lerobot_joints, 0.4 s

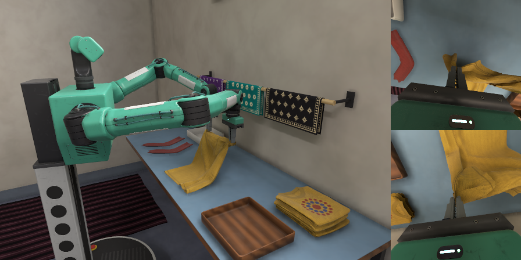R joints 100 22 -99 75 -80 86 -142, 692 -95 204, 1 1 -100, -25 97 1, 3. L joints 114 25 -120 89 113 -72 73, 638 123 199, 0 0 -100, 31 -95 0, 3. Torso joints 614. Base. Camera 278 -1190 637, 20 93 -31, 98 -22 -3
{"right_j1.pos": 99.6, "right_j2.pos": 21.7, "right_j3.pos": -99.4, "right_j4.pos": 75.3, "right_j5.pos": -79.9, "right_j6.pos": 85.7, "right_j7.pos": -141.8, "right_grip.pos": 3, "left_j1.pos": 114.2, "left_j2.pos": 24.9, "left_j3.pos": -120.3, "left_j4.pos": 89.2, "left_j5.pos": 113.1, "left_j6.pos": -71.8, "left_j7.pos": 73.1, "left_grip.pos": 3, "t1.pos": 613.9, "forward.pos": 0.0, "left.pos": 0.0, "turn_left.pos": 0.0}

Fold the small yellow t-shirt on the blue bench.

{"right_j1.pos": 105.1, "right_j2.pos": 26.6, "right_j3.pos": -97.2, "right_j4.pos": 85.2, "right_j5.pos": -76.4, "right_j6.pos": 90.0, "right_j7.pos": -136.6, "right_grip.pos": 0, "left_j1.pos": 120.8, "left_j2.pos": 27.6, "left_j3.pos": -117.6, "left_j4.pos": 97.0, "left_j5.pos": 116.4, "left_j6.pos": -75.9, "left_j7.pos": 74.0, "left_grip.pos": 0, "t1.pos": 614.1, "forward.pos": 0.0, "left.pos": 0.0, "turn_left.pos": 0.0}
